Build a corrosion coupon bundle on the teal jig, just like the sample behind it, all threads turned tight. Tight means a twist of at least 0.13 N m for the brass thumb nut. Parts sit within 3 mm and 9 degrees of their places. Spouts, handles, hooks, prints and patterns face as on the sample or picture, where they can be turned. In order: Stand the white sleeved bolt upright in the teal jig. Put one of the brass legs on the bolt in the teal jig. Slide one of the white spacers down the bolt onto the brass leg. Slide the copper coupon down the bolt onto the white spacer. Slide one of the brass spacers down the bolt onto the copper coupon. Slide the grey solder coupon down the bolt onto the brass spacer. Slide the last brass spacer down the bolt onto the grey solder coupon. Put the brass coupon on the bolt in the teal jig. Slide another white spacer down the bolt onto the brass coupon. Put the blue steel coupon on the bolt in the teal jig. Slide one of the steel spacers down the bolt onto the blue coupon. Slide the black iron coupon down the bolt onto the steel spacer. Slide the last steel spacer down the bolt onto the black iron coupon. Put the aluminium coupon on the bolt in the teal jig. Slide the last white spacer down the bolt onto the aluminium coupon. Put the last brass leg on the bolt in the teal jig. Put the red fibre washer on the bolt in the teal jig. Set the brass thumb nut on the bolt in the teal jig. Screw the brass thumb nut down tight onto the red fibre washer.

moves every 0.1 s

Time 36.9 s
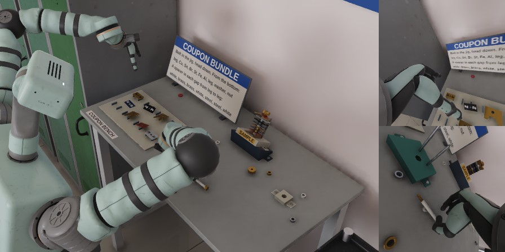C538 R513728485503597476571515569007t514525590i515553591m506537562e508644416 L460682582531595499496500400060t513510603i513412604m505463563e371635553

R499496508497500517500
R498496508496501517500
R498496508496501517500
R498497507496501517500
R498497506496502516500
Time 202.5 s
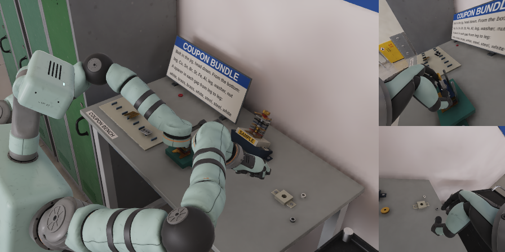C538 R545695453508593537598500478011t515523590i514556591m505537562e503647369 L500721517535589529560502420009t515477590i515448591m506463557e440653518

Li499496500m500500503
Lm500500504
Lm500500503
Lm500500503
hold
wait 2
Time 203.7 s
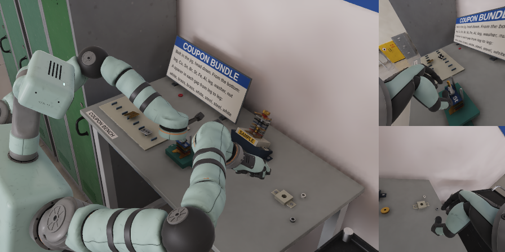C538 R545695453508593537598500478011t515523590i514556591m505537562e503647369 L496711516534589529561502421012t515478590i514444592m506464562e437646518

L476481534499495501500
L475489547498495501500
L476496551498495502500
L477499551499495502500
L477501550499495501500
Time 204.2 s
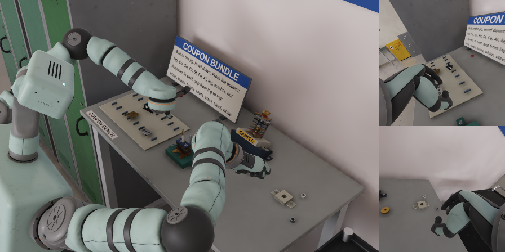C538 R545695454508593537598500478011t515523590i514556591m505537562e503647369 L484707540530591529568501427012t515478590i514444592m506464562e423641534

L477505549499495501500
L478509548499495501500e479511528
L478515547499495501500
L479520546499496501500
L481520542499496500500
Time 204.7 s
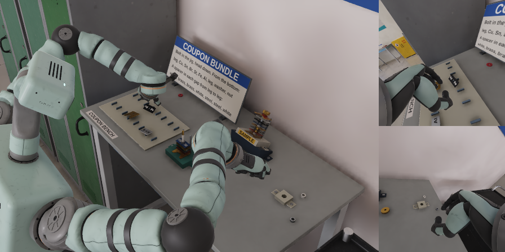C538 R545695454508593537598500478011t515523590i514556591m505537562e503648369 L472714566525592529574500433012t515478590i514444592m506464562e412646549

L484518535499496500500
L487514525
L491509517500499500500
L495503508500499500500
L498499502
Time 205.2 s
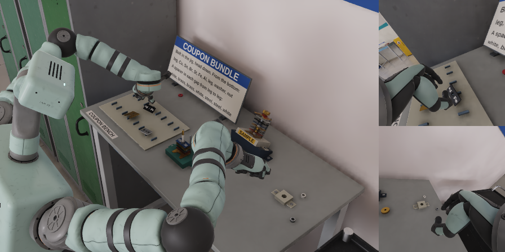C538 R545695454508593537598500478011t515523590i514556591m505537562e503648369 L467721579524593528577499436012t515478590i514444592m506464562e407651555

hold
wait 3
L500499499
hold
hold
hold
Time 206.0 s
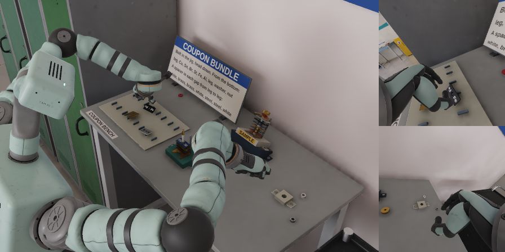C538 R545695454508593537598500478011t515523590i514556591m505537562e503648369 L467721579524593528577500436012t515478590i514444592m506464562e407651554

L502504505
L507510510
L509514512
L509515512
L505513508
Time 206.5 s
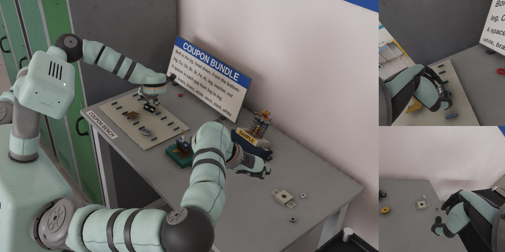C538 R545695454508593537598500478011t515523590i514556591m505537562e503648369 L471728584524593528577500437012t515478590i514444592m506464562e411656555

L501511503
L498507499
L496504496
L495502495
L494501494
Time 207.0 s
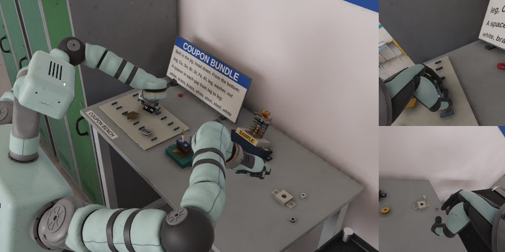C538 R545695454508593537598500478011t515523590i514556591m505537562e503648369 L471732583524593529577500436012t515478590i514444592m506464562e412658555

L494500494
L494499494
L494496494
L492493492
L489487489
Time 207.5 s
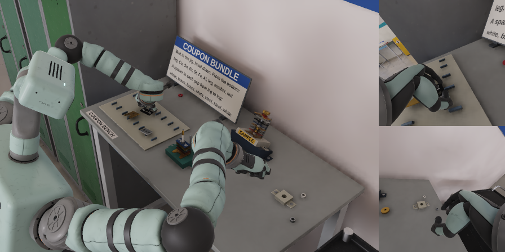C538 R545695454508593537598500478011t515523590i514556591m505537562e503648369 L468731580524593529577500436012t515478590i514444592m506464562e410656556

L488481486
L489482487
L491486490
L494492495
hold
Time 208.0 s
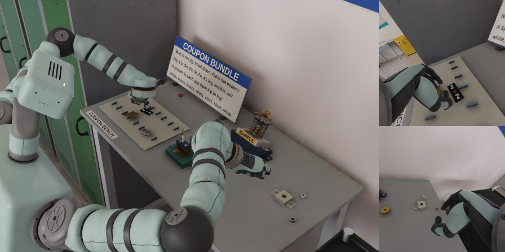C538 R545695453508593537598500478011t515523590i514556591m505537562e503648369 L463724574524593529577500436012t515478590i514444592m506464562e406650555

L499499500
hold
L499498500500501500500t500503501i500497500
L499498501499507502500t499506501i499494500
L499498502497513503500t499505500
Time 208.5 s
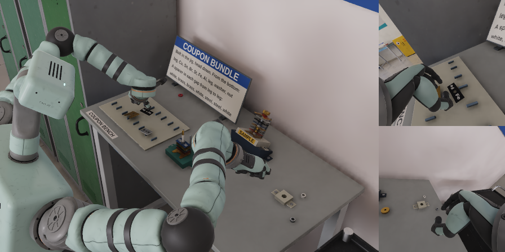C538 R545695454508593537598500478011t515523590i514556591m505537562e503648369 L463724574524593527574500433015t514480591i514441592m506464562e405650555

L499498503496516504500
L499499503496517505500
L499499503496518505500
L499498503496518505500
L500498502497517505500
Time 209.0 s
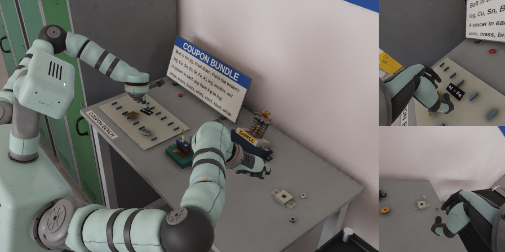C538 R545695454508593537598500478011t515523590i514556591m505537562e503648369 L463724576521597512549500413020t514483590i514438592m506464562e399649558

L500498502498517505500
L500498502498518505500
L500498503498518505500
L499499502498517506500
L499499502499517506500
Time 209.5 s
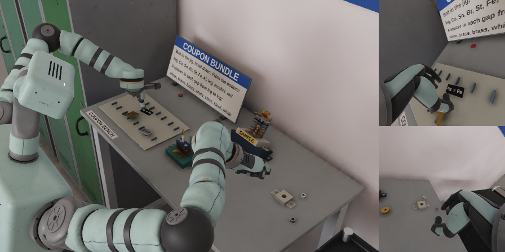C538 R545695454508593537598500478011t515523590i514556591m505537562e503648369 L463724577513599502517500402020t514483590i514438592m506464562e394649559

L500498502500517506500
L500498502500517506500
L500499502500517506500
L500499502500517506500
L500498501501518505500
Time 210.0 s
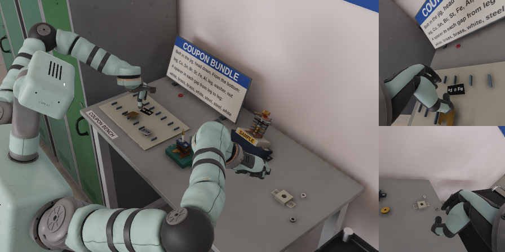C538 R545695454508593537598500478011t515523590i514556591m505537562e503648369 L463724578501600500485500401020t514483590i514438592m506464562e391649560

L500498501501518505500
L500498501502517506500
L500499501502517506500
L500499501503517505500
L500499502503517505500
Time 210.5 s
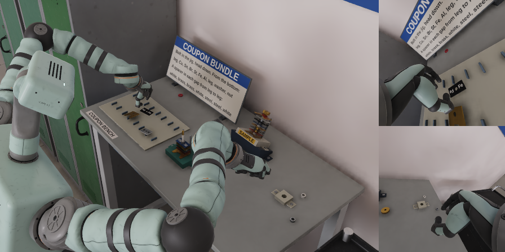C538 R545695454508593537598500478011t515523590i514556591m505537562e503648369 L464724579491599505453500412020t514483590i514438592m506464562e388649561

L500498501503516505500
L499498501503514504500
L499499500502508502500
L499499499500503500500
hold
